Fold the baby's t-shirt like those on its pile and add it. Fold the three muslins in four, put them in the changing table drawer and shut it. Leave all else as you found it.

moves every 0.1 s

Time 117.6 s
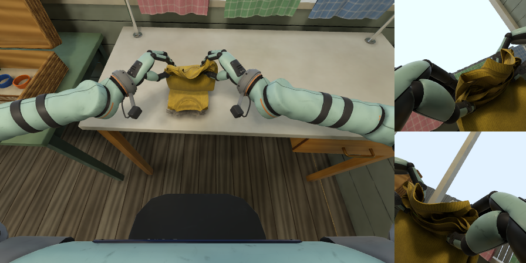C561 R507577343434560546473424559004t514532603i517549605m503549604e613569285 L483577342567558546473577442004t514468604i518451605m504453604e381563277 E500554

hold
hold
hold
hold
R500498503 L500498503
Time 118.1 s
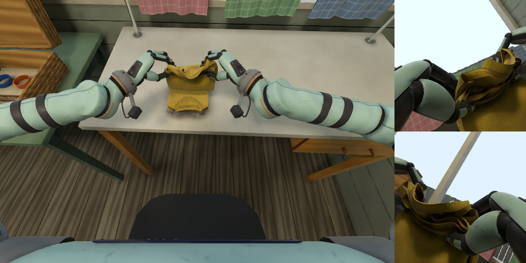C561 R507577343434559546473424559004t514532603i517549605m503549604e613569285 L483577342567558546473577442004t514468604i518451605m504453604e381563277 E500554

R499498508e497495506 L499498508
R498499513e495491509 L499499513e504495507
R499500517e494490510 L499499517
R499499519e493490510 L498500519
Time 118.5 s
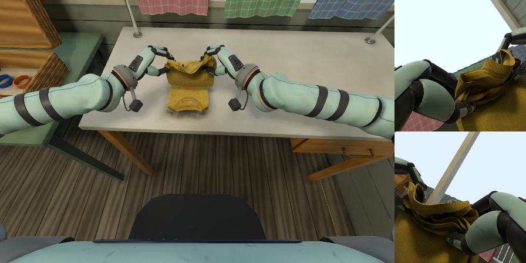C561 R507577348434559546473424559004t514532603i517549605m503549604e611566288 L483577347567558546473577442004t514468604i518451605m504453604e383562280 E500554

R498500519e492491511 L498500519
R498499519e492493510 L498499519
R499500519e492493510 L498500519e507499509
R499501519e492493509 L498501519
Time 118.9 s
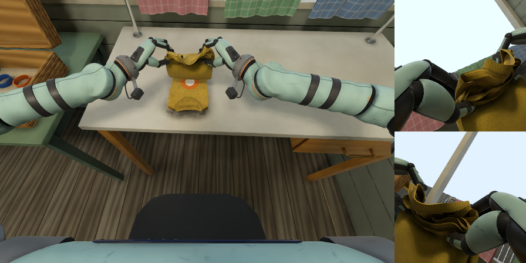C561 R506578356434559546473424559004t514532603i517549605m503549604e608563292 L482578356567558546473577442004t514468604i518451605m504453604e385563283 E500554

R499501519 L498502518
R499503519 L499503519
R499506520 L499506520
R499510520 L499509520
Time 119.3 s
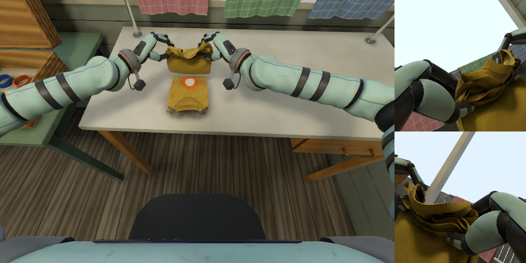C561 R505580367434560546473424559004t514532603i517549605m503549604e603564295 L481580366567558546473577442004t514468604i518451605m504453604e389567286 E500554

R499511517 L499511517
R499511509 L499511509
R500510500 L499510500
R500509489 L500510489
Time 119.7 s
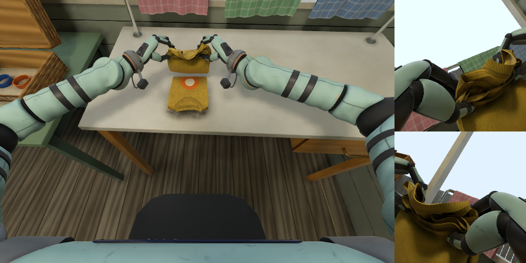C561 R505586371434560546473424559004t514532603i517549605m503549604e600570295 L480586371567559546473577442004t514468604i518451605m504453604e393574286 E500554

R500509481 L500510481
R500509478 L500509478
R500511479 L500509479
R500511480 L500510480
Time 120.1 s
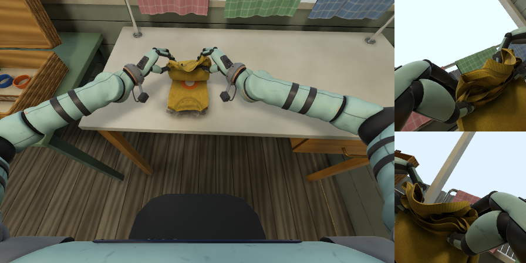C561 R505591363434559546473424559004t514532603i517549605m503549604e603574292 L480591363567558546473577442004t514468604i518451605m504453604e390577281 E500554

R500511481 L500511481
R500511482e503515489 L501511482
R500511483 L501512483
R500512483 L500513484
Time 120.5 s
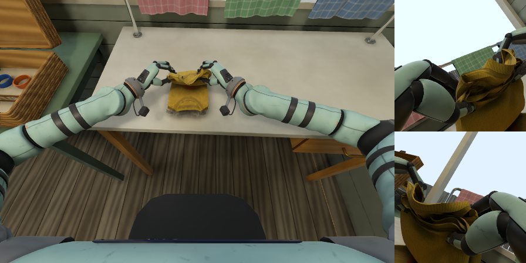C561 R505597356434560546473424559004t514532603i517549605m503549604e604579287 L480596355567558546473577442004t514468604i518451605m504453604e388582275 E500554

R500513484 L500513484
R500514485 L500514485
R500515486 L500515486
R500515488 L500515488
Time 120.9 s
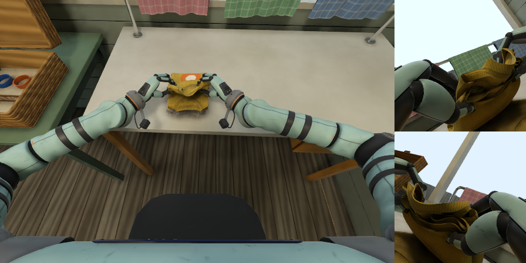C561 R505603350434559546473424559004t514532603i517549605m503549604e605585282 L480603349567558546473577442004t514468604i518451605m504453604e389589269 E500554

R500514490 L500514490
R500512493 L500512492
R500508495 L500508495
R500503497 L500503497
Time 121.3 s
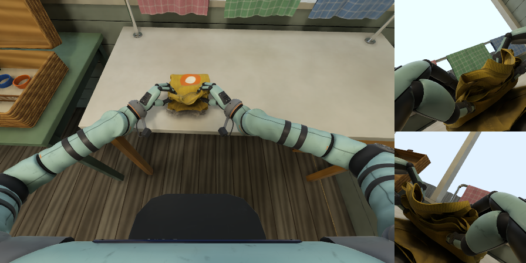C561 R504609347434559546473424559004t514532603i517549605m503549604e604590279 L480609346567558546473577442004t514468604i518451605m504453604e391595263 E500554

R500500498
L501499499
hold
hold
